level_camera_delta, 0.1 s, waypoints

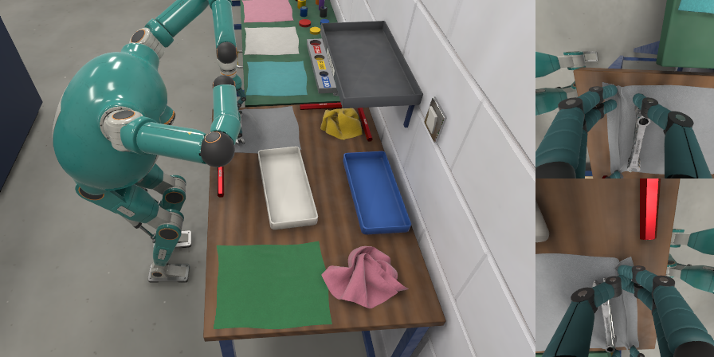R -145 1015 1107, 0 100 0, -100 0 -7, 0, tips 0 0 141, 12 -1 144, -12 1 144. L -149 1016 1311, 0 100 0, 100 0 5, 21, tips 0 20 145, 12 -18 147, -12 -19 147. Base. Camera 1045, -1 74 68, 100 1 0

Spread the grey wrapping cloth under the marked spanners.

R500500500t500511494i500492495m500489494 L501502499500500500510t500505500i500495499m500495499 B500501500
